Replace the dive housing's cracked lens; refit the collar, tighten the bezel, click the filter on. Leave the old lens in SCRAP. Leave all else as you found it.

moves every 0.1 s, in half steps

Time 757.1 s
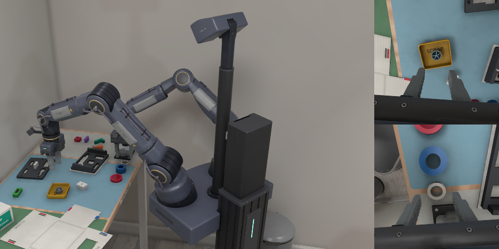C528 R429768674500600500401500516054e498673685 L367745614500600500524500597040e429651580

hold
R503498501
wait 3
R503498501
hold
hold
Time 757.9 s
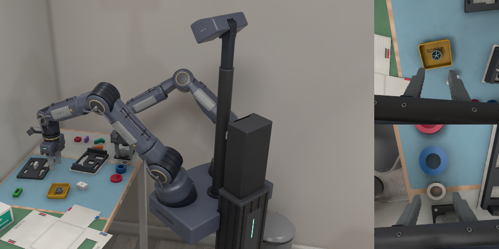C528 R429768674500600500401500516054e498673685 L367745614500600500524500597040e429651580

hold
R503516501
R503532501
R504534500
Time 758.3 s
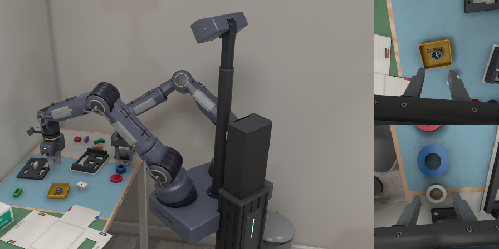C528 R429773674500600500401500516054e497675685 L367745614500600500524500597040e429651580

R504526500
R504520500
R502514499
R502508499
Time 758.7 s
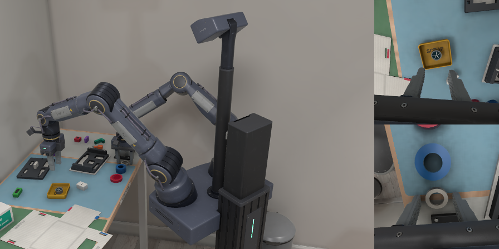C528 R429777674500600500401500516054e495677685 L367745614500600500524500597040e429651580

hold
hold
R503498501498500501477
hold
